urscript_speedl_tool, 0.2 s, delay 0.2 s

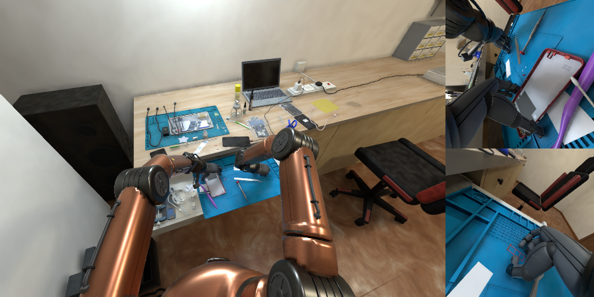R 195 759 559, 1 97 25, 100 -2 3, 12, tips 14 22 90, 14 56 92, 5 37 63, -9 33 56. L -56 745 526, -7 98 20, -93 1 -37, 81, tips 13 8 104, 18 -86 105, 3 -88 105, -10 -87 102. Camera 1427, 0 72 70, 100 0 0

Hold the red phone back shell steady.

speedl(in_tool([0.000, 0.000, 0.000, 0.00, 0.00, 0.00]), a=5) # right
rq_move(239) # right
set_thumb([0.004, -0.007, -0.003]) # right
set_index([0.004, -0.015, 0.000]) # right
set_middle([0.000, 0.000, 0.000]) # right
set_ring([0.000, 0.000, 0.000]) # right
speedl(in_tool([0.000, 0.000, 0.000, 0.00, 0.00, 0.00]), a=5) # left
rq_move(41) # left
set_thumb([0.000, -0.014, 0.000]) # left
set_index([0.000, 0.012, -0.001]) # left
set_middle([0.000, 0.014, 0.000]) # left
set_ring([0.000, 0.016, 0.000]) # left
